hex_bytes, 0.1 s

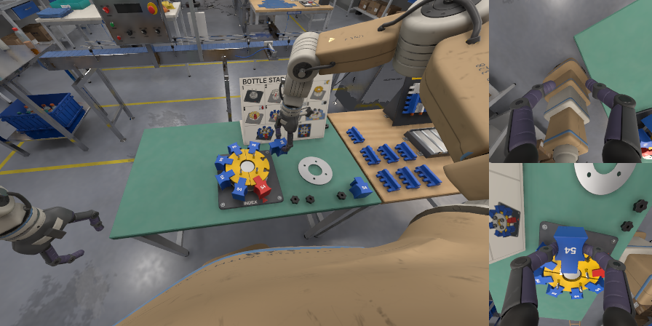R 142 465 422, 0 100 0, 30 0 -95, 32, tips 0 -25 145, 0 24 146. L -411 468 84, 0 100 0, 29 0 96, 47, tips 0 32 146, 0 -32 146. Base. Head -17 54. Camera 621, 0 82 58, 100 0 0

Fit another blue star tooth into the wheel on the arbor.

7767BA8237FF7FC710DDA8008008008008008008067FA8037FC7F98009F8800800800800800800800800800800800
